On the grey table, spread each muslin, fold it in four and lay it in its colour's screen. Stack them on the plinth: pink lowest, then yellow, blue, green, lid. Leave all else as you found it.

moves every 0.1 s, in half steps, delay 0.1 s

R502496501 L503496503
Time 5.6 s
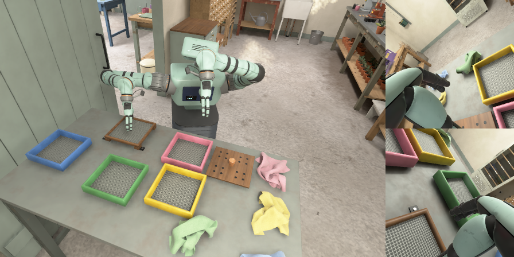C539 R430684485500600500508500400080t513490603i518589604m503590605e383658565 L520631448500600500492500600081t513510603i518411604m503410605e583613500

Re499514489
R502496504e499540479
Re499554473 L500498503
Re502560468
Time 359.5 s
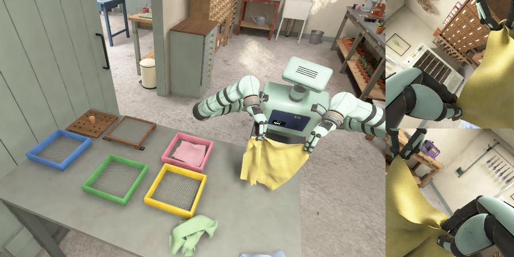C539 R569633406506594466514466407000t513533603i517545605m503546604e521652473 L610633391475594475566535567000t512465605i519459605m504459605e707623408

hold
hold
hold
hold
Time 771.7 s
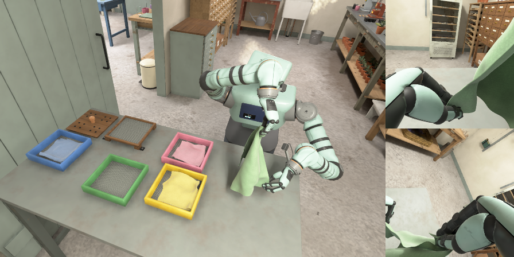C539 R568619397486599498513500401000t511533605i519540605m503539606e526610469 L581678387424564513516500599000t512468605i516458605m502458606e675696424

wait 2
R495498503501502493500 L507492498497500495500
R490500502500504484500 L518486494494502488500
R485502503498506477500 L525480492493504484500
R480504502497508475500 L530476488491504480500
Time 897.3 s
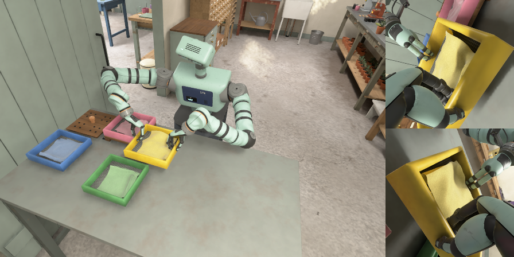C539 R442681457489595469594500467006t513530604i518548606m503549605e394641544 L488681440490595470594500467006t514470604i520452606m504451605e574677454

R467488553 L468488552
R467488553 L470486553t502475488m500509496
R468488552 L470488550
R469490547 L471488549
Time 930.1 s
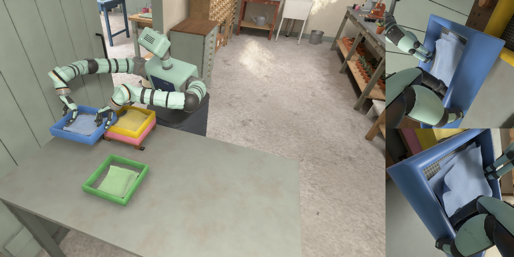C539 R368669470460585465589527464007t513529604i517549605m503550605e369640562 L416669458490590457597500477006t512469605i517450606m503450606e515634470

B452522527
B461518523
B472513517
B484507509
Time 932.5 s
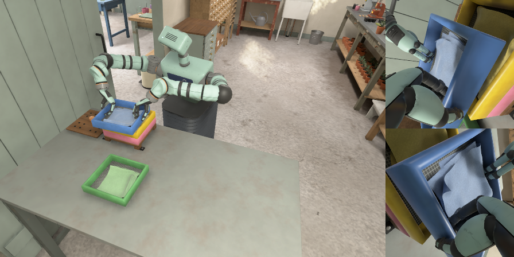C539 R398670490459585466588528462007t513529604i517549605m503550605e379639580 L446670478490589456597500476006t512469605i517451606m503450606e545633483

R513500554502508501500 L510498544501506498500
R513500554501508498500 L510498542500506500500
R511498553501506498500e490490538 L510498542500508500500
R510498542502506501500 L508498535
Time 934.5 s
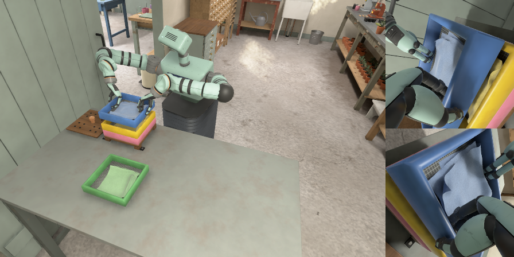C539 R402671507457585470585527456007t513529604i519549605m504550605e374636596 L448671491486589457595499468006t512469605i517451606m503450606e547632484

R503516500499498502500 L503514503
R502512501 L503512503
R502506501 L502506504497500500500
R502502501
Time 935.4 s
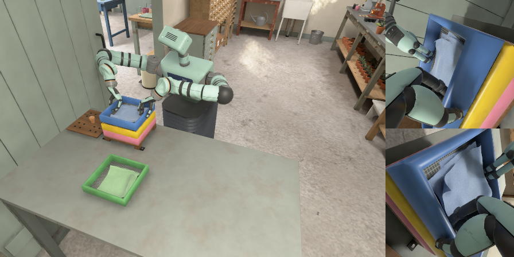C539 R402676506457585469586527457007t513529604i519549605m504549605e374638596 L448675491487589456595499469006t512469605i517451606m503450606e547634483

L503496503
R503498503500500503500 L503500503499500502500
R503502503 L503502503
R502502501500502503500 L502502501
R502502501 L502502501
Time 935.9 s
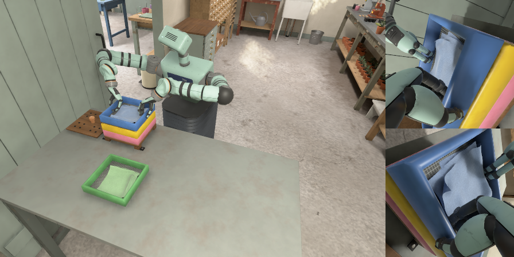C539 R402676506457585468586528457007t513529604i519549605m504549605e374638596 L449676491486589456595499469006t512469605i517451606m503450606e547634483

R502504501 L503502503
R502504501 L503502503
R502502501 L502502501
R502502504 L503502503
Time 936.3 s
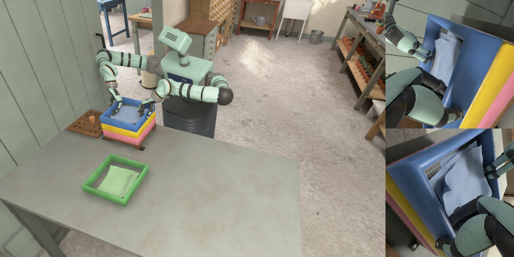C539 R402678506457584469586528456007t513529604i519549605m504550605e373639596 L449677491486589456595500469006t512469605i517451606m503450606e547635483

R502504504 L503504503
R502504501
R502496501 L502496501500500500500
Rt503526488m500492497
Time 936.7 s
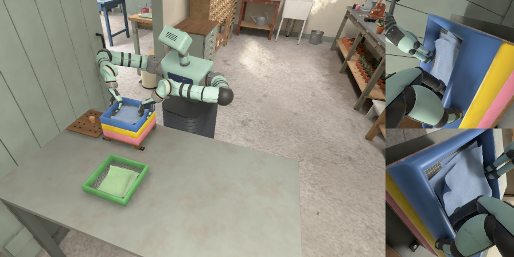C539 R402678506457584469586528456007t513529604i519549605m504549605e373639596 L449678491486589456595500469006t512469605i517451606m503450606e547635483

hold
hold
hold
hold
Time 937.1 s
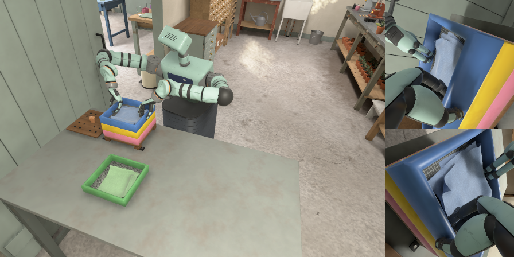C539 R402678506457584469586528456007t513529604i519549605m503549605e373639596 L449678491486589456595500469006t512469605i517451606m503450606e547636483

R502498501
R502500501 L502498501
R502500501
R502500501 L503498503
R502500501 L503498503498500499500
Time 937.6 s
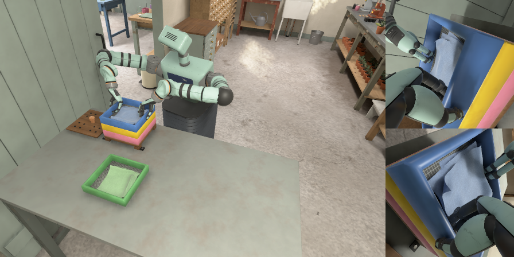C539 R402678506457584469586528456007t513529604i519549605m503549605e373639596 L448678491486589456595500469006t512469605i517451606m503450606e547636483

R502502501500500500500
hold
hold
hold
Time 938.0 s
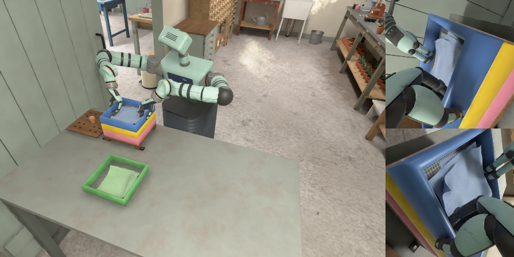C539 R402678506457585468586527456007t513529604i519549605m503549605e373639596 L449678491486588455595499469006t512469605i517451606m503450606e547635483

hold
hold
R502496501
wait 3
R502498501500500500500t502516494i498491496m501495498 L502500501t504474487i499518492
Rt500503499i500498499m500499499 Lt502484493i500510495m501505497
Rt500499500i500501500m500501500 Lt501499498i500500499m501499499
Rt500499500i501501500m500502500 Lt501507500i501495500m501496500
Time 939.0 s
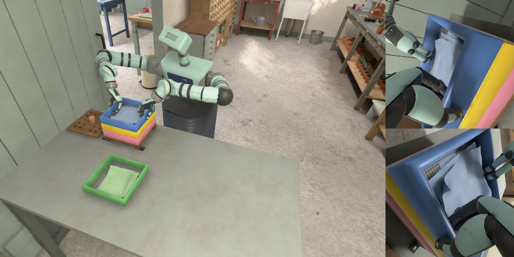C539 R402678506458585468586526457009t513528604i518549605m503550605e373640596 L448678491486588455595499469007t512469604i517450605m503450605e547636483

Rt500498500i501502500m500502500 Lt501507500i500495500m500495500
Rt500498500i501503500m500503500 Lt501507500i500495500m500496500
Rt500495500i500507501m500505500 Lt500503500i500498500m500498500
Rt500496500i500508501
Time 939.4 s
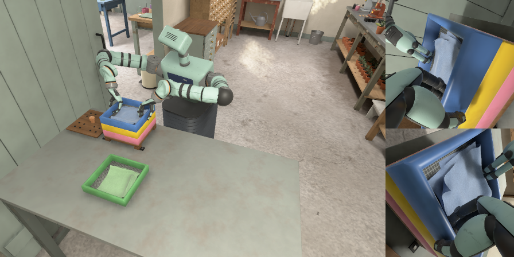C539 R402678506457585468586527457013t513525604i519550604m503552605e373639596 L449678491486588455595499469019t513476604i517445605m503445605e547636483

Rt500498500i499509501 Lm500501500
Ri499509501
Ri499508501 Lt500499500
Ri499508501
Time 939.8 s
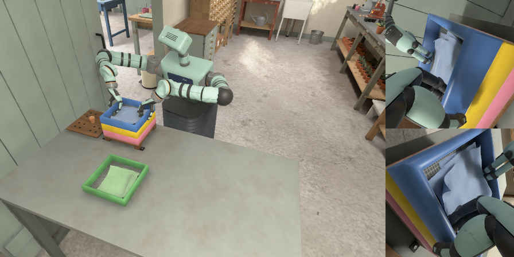C539 R402678507457585468586527456020t513522604i518555604m503556605e373639596 L449678491486588455595499469019t513477604i518445605m504445605e547636483

hold
Ri500507502
Ri500506502
hold
Ri501506501
Ri501506501
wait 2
Ri501506501
hold
Ri502506502 L503498500
hold
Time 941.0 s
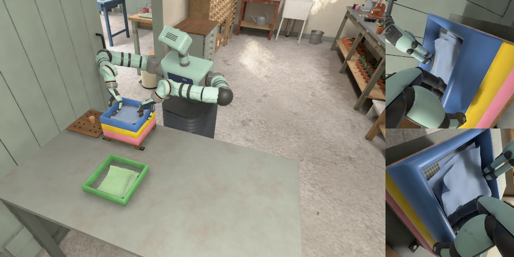C539 R402678506457585468586527456021t513522604i517556605m503556605e373639596 L449678491486588455595499469018t513476604i518445605m503445605e547636483

hold
R502496501 L502490501
R502492501 L502482501
R502482501499500502500i501506500 L502474501
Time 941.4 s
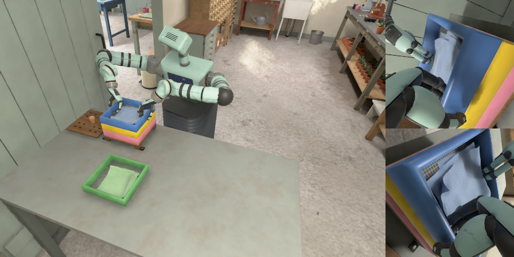C539 R402678506457585468586527456022t513522604i518558606m503556605e373639596 L449677491486588455595499469018t513476604i518445605m503445605e547635483

R502472501i500503500 L502470501
R503466503i499497499 L503468503
R503466503i499495499 L503468503
R502468501i499495499 L502468501
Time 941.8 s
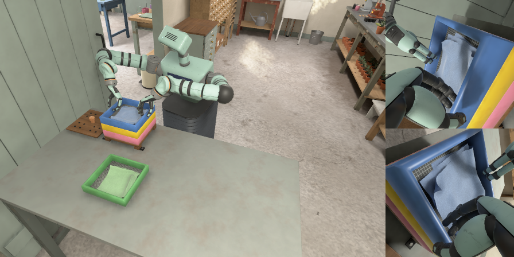C539 R402672506457584468586527456023t513522604i518561606m503556605e374637596 L449671491486588455595499469018t513476604i518445605m503445605e547632484

R502468501 L502470501
R502474501i500498500 L500476503
R502482501 L500482503
hold
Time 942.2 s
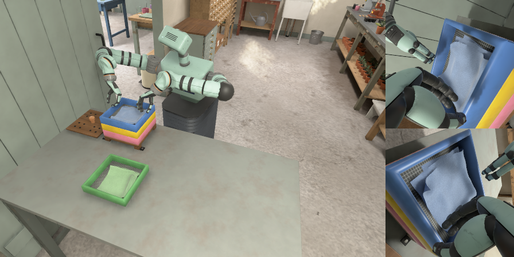C539 R402667506457584468586527456021t513522604i518557606m503556605e375635595 L449666491486588455595499469018t513476604i518445605m503445605e547629485

L502494501
R503496503
hold
hold
R502498501
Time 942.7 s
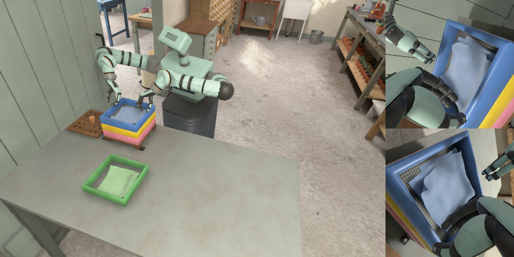C539 R402666507457584468586527456021t513522604i518556606m503556605e375635595 L449665491486588455595499469018t513476604i518445605m503445605e547629485

R502496494501502498500t500499500i500502500m500502500 L503496493t500503500i500497500m500497500
R507492482501502496500 L506494477503504500500
R512490469500502490500m500501500 L510492456506508499500
R515488456500504487500t500499500 L512490440506510499500
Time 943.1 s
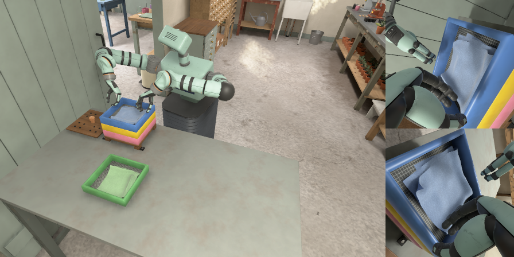C539 R403665503460586469586524455023t513522604i518558606m503558605e376635591 L449665486486589458594499466023t513478604i518442605m503443605e549631484

R518486450500504487500 L513488433506510499500
R518484450500504487500 L513488430506510499500
R518488450500506487500 L514490432506510499500
R520494450499506489500 L516496433504510498500
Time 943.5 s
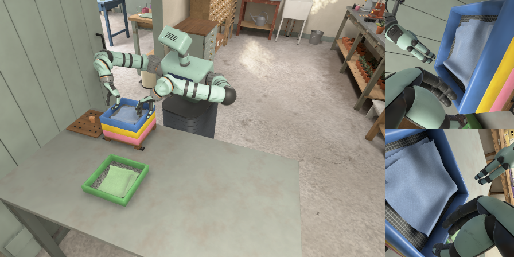C539 R406663492467590471587516453024t513521604i518558606m503558605e379635583 L451663472483591463591500459024t513479604i518442605m503443605e550635483

R523498449498506490500 L516500433504510498500
R523500449496506492500 L517502431504510498500
R524500448496508492500 L517502431501510498500
R525500451498508490500e533502452 L516500433501510498500
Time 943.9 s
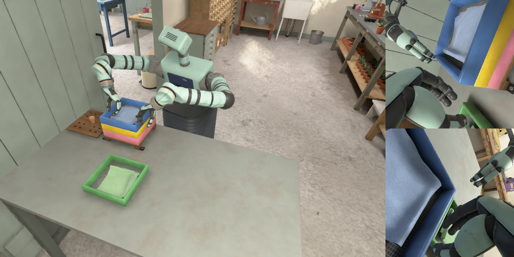C539 R411664480473592472585509449024t513521604i518558606m503558605e384637573 L454664457482593468588501452024t513479604i518442605m503443605e549639482

R525500451498506490500 L516500433501510498500
R523500449498506490500 L516500433501510498500
R520500457496506492500 L515500443501508498500
R515500469497506495500 L511498458500506497500
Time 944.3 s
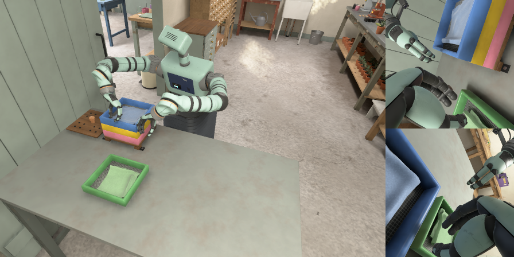C539 R416664468479594473583502444024t513521604i518558606m503558605e393638561 L458664440480594472583501444024t513479604i518442605m503443605e539643481

R509498482498504496500 L505498478
L501498496498500499500
L502496504
hold
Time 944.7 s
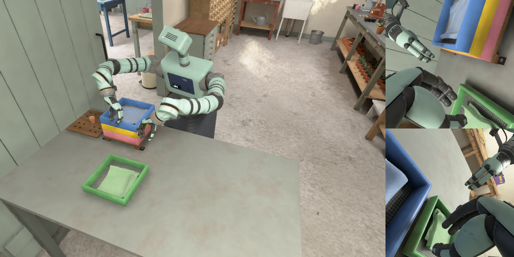C539 R418665465481594473582500443024t513521604i518558606m503558605e395638559 L459665437480594472582500443024t513479604i518442605m503443605e536642482

hold
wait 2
R499496504 L499496504
hold
hold
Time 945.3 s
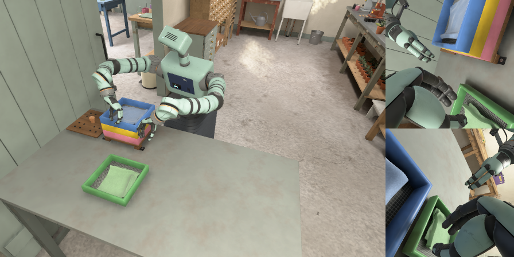C539 R417665465481594472582500443024t513521604i518558606m503558605e395638559 L459665437480594472582500443024t513479604i518442605m503443605e536642482

hold
B502498502
B508491508
B517481517
B526472525
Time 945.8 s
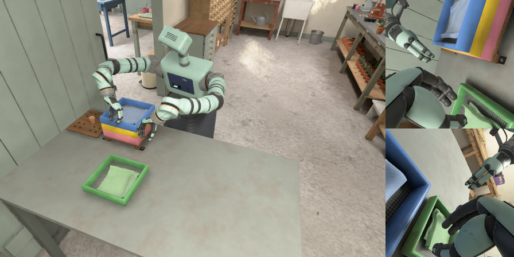C539 R418664464480594472583500444024t513521604i518558606m503558605e393638557 L459664436480594471583500444024t513479604i518442605m503443605e535642482

B533465531
B538459536
B542456539
B543456540
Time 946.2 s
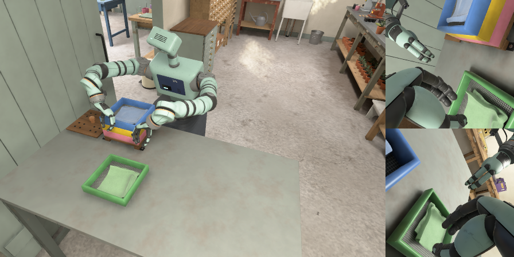C539 R410665448484594470588500453024t513521604i518558606m503558605e375639536 L454665425484594470588500453024t513479604i518442605m503443605e524642478

B541458539
B537461535
B531466530
B523474523
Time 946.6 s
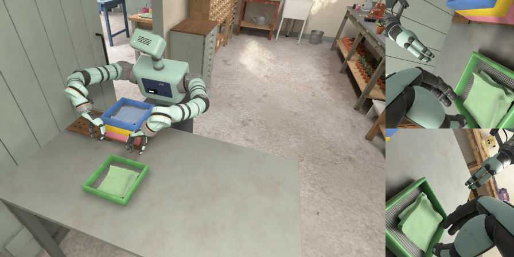C539 R405665431488594469593500463024t513521604i518558606m503558605e361638516 L451665413488594468593500464024t513479604i518442605m503443605e516642474

B515484514
B507493506
hold
hold
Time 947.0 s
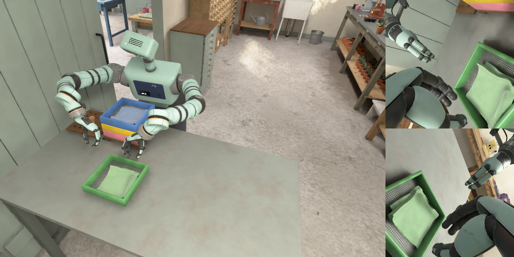C539 R403665425489594468594500467024t513521604i518558606m503558605e357638510 L451665409489594468594500467024t513479604i518442605m503443605e515642473

hold
hold
hold
hold
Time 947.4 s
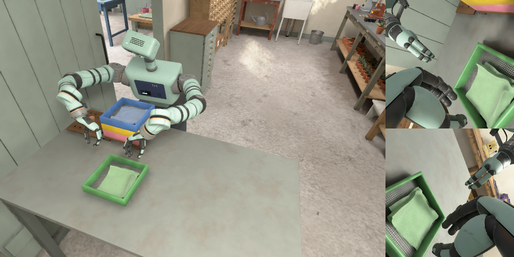C539 R404664426489594468594500466024t513521604i518558606m503558605e358638510 L452664409489594468594500467024t513479604i518442605m503443605e514642473

hold
R500510503 L500510503
R500528500 L499528502
R498542496 L497544497
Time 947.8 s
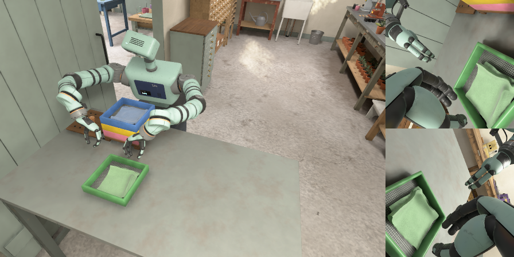C539 R404666425488594468594500466024t513521604i518558606m503558605e358639510 L451666409489594467594500467024t513479604i518442605m503443605e514643473

R498550496 L497550495
R498554496 L498554496
R497554497 L500554497
R498554499 L500554497
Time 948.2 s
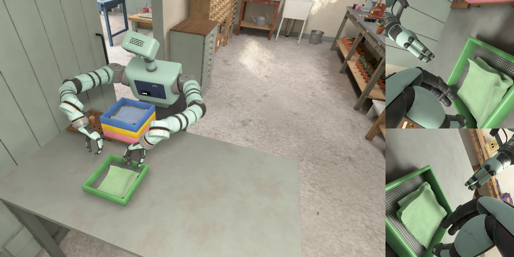C539 R404677424489594468594500466024t513521604i518558606m503558605e357645509 L451677408489594468594500467024t513479604i518442605m503443605e515649472

R500554497 L497552497
R498542499 L497542497
R497526500 L498528499
R499512502 L500510503
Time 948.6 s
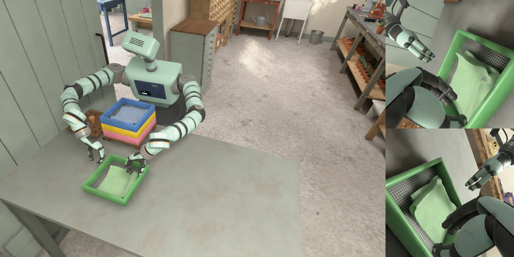C539 R403689423489594468594500467024t513521604i518558606m503558605e356653509 L450690406489594468594500467024t513479604i518442605m503443605e514656472

L501500506
hold
hold
hold
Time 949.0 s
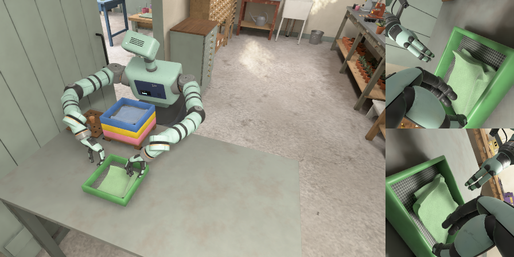C539 R403691422489594468594500466024t513521604i518558606m503558605e356653509 L450691406489594467594500467024t513479604i518442605m503443605e514657472

R499504504t500502500i500497500m500499500 L500504503
R499514504497500500500t501508498i500493498m500497499e503506497 L499512504t500493499i500504499m500502499
R497522503t500503499i500497499m500499499 L496522505500502500500t500498500i500502500m500502500
R496526502t500500501i499500500m500499500 L496526505t500495499i500503499
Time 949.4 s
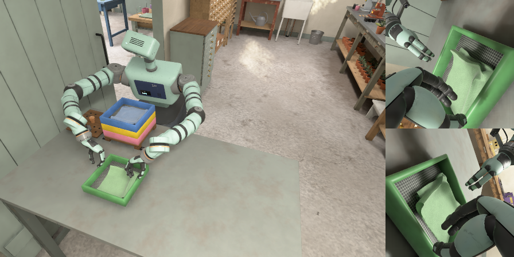C539 R403693422488594467594500467017t513525604i518554605m503556605e356653509 L450693406489594468594500467020t513476604i518444605m503443605e514658472

R497524503t500497501i500503501 L497522503t501487496i500508498m500505499
R497514503t500498501 L497514503t500499500i500501500m500501500
R499504504 L499504504t501492498i500505499m500503499
Lt499508503i500496502m500499501e488494498
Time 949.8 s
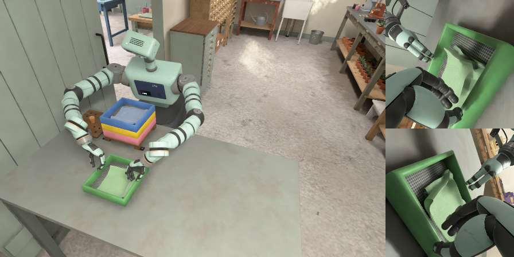C539 R403698422489594467594500467020t513523604i518556605m503556605e355656509 L449698406488594468594500466010t513470603i518448604m503446605e513661472

hold
hold
R500502503 L502502504i500499500m500499500
R500508503 L502508504t500501500
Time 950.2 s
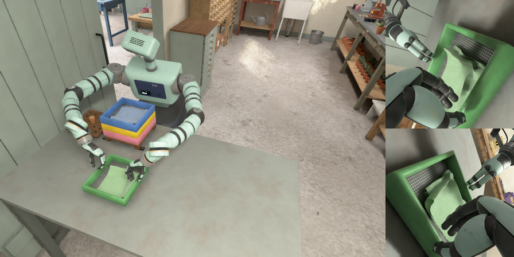C539 R403698422488594467594500467020t513523605i518556605m503556605e355656509 L449698406488594468594500466018t512476605i518445606m503446605e514660472

R500512503 L501512506
R499514504500498500500 L499512504
R499514504 L500512503
R500514503 L502514504
